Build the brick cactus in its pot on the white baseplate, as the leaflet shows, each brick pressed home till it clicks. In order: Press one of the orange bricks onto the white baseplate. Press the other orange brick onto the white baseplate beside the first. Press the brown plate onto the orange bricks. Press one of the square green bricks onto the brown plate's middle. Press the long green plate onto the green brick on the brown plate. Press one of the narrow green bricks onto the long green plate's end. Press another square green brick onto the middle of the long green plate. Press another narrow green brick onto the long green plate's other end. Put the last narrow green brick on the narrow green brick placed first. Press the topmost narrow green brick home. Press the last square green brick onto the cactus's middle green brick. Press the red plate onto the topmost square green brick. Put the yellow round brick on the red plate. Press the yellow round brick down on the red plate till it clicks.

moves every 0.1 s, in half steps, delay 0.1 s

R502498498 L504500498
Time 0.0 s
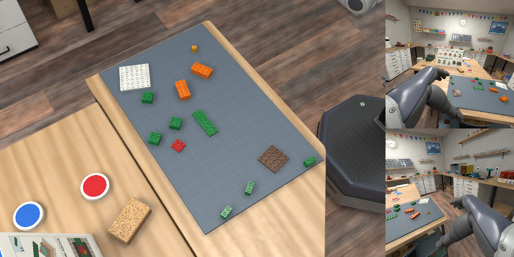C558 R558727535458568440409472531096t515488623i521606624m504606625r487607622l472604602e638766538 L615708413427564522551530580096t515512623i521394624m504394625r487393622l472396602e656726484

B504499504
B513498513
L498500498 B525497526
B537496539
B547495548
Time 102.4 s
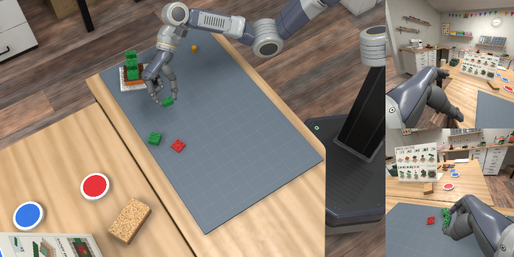C558 R471752429528574439409500458016t515525624i515566625m507545563r490542556l478542551e549750479 L605708365424564496521530593096t515512623i521394624m504394625r487393622l472396602e620726446

R441484570500524500500
R444486568502524500500
R444490568502524500500
R448492562500520502500
R455496553500516502500
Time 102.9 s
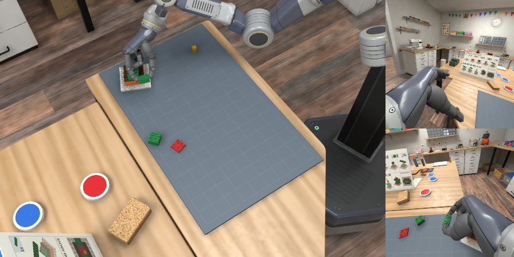C558 R454750447515574435402500478016t515525624i515566625m507545563r490542556l478542551e543744484 L605708365424564496521530593096t515512623i521394624m504394625r487393622l472396602e619726446

R467500540500512500500
R476502531500510500500
R483504522
R490506513
R497506506
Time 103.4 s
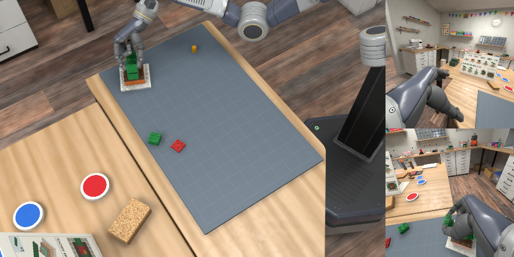C558 R447751455510574434401500485016t515525624i515566625m507545563r490542556l478542551e540740487 L605708365424564496521530593096t515512623i521394624m504394625r487393622l472396602e619726446

R502502502
R504500500
hold
hold
R502500500500502500500
R502500502500504498500
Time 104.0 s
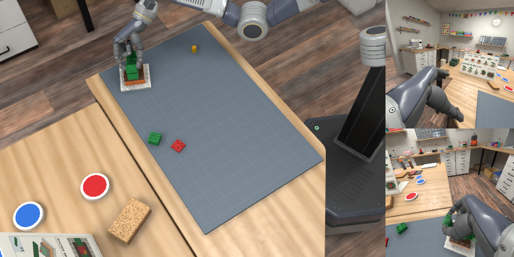C558 R447752456510574434401500486016t515525624i515566625m507545563r490542556l478542551e540741487 L605708365424564496521530593096t515512623i521394624m504394625r487393622l472396602e619726446

hold
R504498500
R504500500
R504504500
R504504500
R504504500
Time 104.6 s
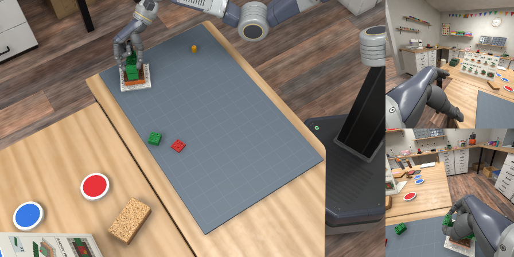C558 R447753456509574434401501487016t515525624i515566625m507545563r490542556l478542551e540741487 L605708365424564496521530593096t515512623i521394624m504394625r487393622l472396602e619726446

hold
hold
R502500500
hold
hold
R502506500
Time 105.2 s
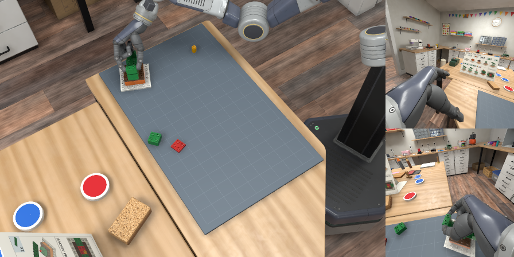C558 R447753456510574434401501487016t516525624i515566625m507545563r490542556l478542551e540741487 L605708365424564496521530593096t515512623i521394624m504394625r487393622l472396602e619726446

R504512500
R504510500
hold
hold
R502506500
R502508500
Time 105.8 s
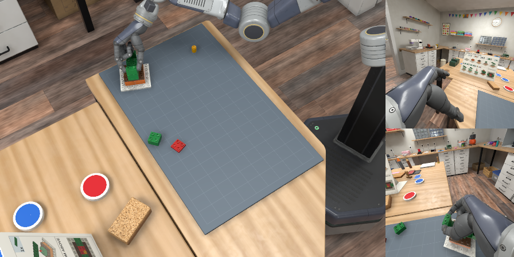C558 R447754456509574433401501487016t516525624i516566625m507545563r490542556l478542551e541741486 L605708365423564496521530593096t515512623i521394624m504394625r487393622l472396602e620726446

hold
hold
hold
hold
R504508500
